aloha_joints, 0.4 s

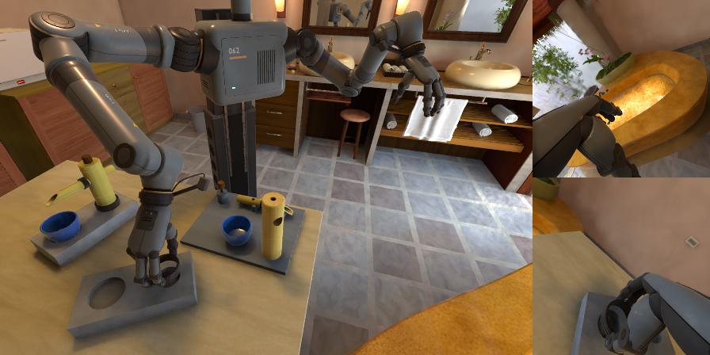R joints 72 93 -95 101 -125 50 -95, 536 -433 84, 1 0 -100, 77 -64 0, 54, tips 17 11 123, 27 81 124, 6 82 124, -13 42 57. L joints 11 54 11 132 52 -99 31, 500 342 288, 0 0 -100, -100 0 0, 96, tips 17 13 122, 29 -106 123, 6 -107 125, -18 -107 121. Torso joints 685. Base. Camera 930 -415 553, -70 41 -58, 50 87 1
[0.198, 0.946, 0.191, 2.307, 0.911, -1.721, 0.533, 1.00, 0.017, 0.013, 0.122, 0.029, -0.106, 0.123, 0.006, -0.107, 0.125, -0.018, -0.107, 0.121, 1.248, 1.628, -1.650, 1.765, -2.179, 0.864, -1.660, 0.56, 0.017, 0.011, 0.123, 0.027, 0.081, 0.124, 0.006, 0.082, 0.124, -0.013, 0.042, 0.057, 0.685, 0.000, 0.000, 0.000]

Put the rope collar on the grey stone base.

[0.198, 0.946, 0.190, 2.307, 0.911, -1.721, 0.533, 1.00, 0.017, 0.013, 0.122, 0.029, -0.106, 0.123, 0.006, -0.107, 0.125, -0.018, -0.107, 0.121, 1.225, 1.592, -1.656, 1.740, -2.212, 0.858, -1.639, 0.41, 0.018, 0.025, 0.122, 0.026, 0.075, 0.124, 0.006, 0.075, 0.123, -0.013, 0.041, 0.058, 0.685, 0.000, 0.000, 0.000]
